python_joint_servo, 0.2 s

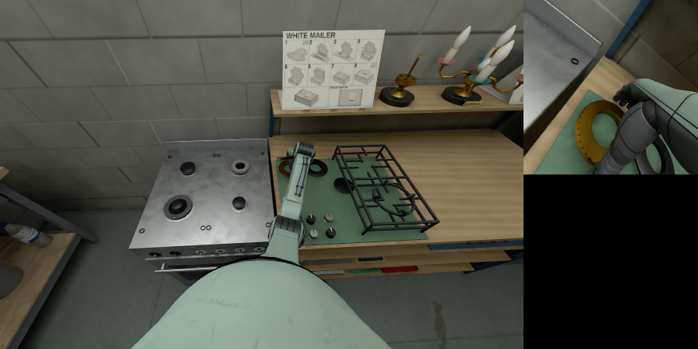R joints 17 36 68 10 -68 -15, 786 -170 892, 1 0 -100, 100 -5 1, 115, tips 19 -22 142, 27 134 144, 5 134 145, -16 135 140. Torso joints 665. Base. Head -1 50. Camera 107 -2 1641, 64 -1 -77, -2 -100 0
arm.servo_j([0.305, 0.627, 1.194, 0.166, -1.188, -0.270])
arm.gripper.move(0.115)
arm.move_thumb(0.019, -0.022, 0.142)
arm.move_index(0.027, 0.134, 0.144)
arm.move_middle(0.005, 0.134, 0.145)
arm.move_ring(-0.016, 0.135, 0.140)
torso.move(0.665)
base.move(0.000, 0.000, 0.000)
head.move(-0.019, 0.874)

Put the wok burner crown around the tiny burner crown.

arm.servo_j([0.305, 0.624, 1.184, 0.167, -1.173, -0.272])
arm.move_index(0.027, 0.135, 0.144)
arm.move_middle(0.005, 0.135, 0.145)
